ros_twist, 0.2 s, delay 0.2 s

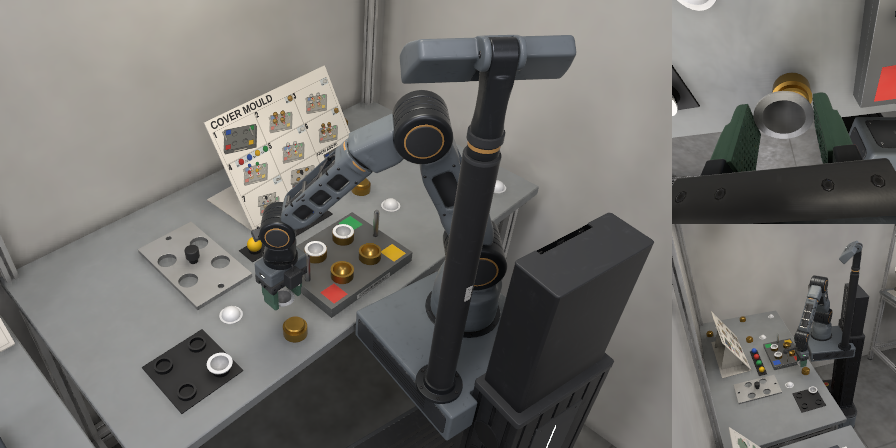R 273 320 981, 0 1 -100, 18 -98 -1, 50. Base. Camera -555 730 1967, 63 -42 -65, -54 -84 1

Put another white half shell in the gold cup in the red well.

twist: {linear: {x: 0.045, y: -0.224, z: 0.001}, angular: {x: 0.01, y: -0.02, z: -0.02}}
gripper: {position: 0.045}
cmd_vel: {linear: {x: 0.000, y: 0.000}, angular: {z: 0.00}}
